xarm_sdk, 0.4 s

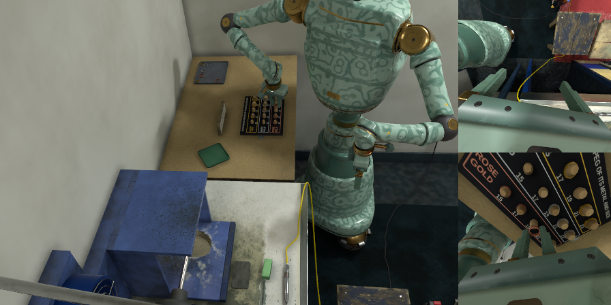R 182 -263 56, -14 -3 -99, 15 -99 1, 22. L 415 263 139, 0 0 -100, 93 37 0, 110. Base. Camera 1426 642 1358, -49 -49 -72, -63 77 -10
right.set_servo_cartesian([182.3, -263.4, 55.9, 179.6, 8.3, 8.5])
right.set_gripper_position(169)
left.set_servo_cartesian([414.6, 262.8, 138.8, -179.8, -0.3, 111.5])
left.set_gripper_position(850)
base.move(0.0, 0.0, 0.0)

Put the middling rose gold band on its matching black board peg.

right.set_servo_cartesian([182.8, -263.3, 53.2, 179.7, 8.2, 8.5])
right.set_gripper_position(0)
left.set_servo_cartesian([414.4, 262.5, 138.9, -179.8, -0.3, 111.5])
base.move(-0.1, -0.2, 0.0)
